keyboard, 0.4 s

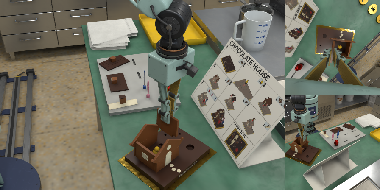R 82 733 855, 0 100 0, -71 0 -70, 7. Camera 909, 0 61 80, 100 0 0

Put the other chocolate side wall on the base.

> f8 s1 x2
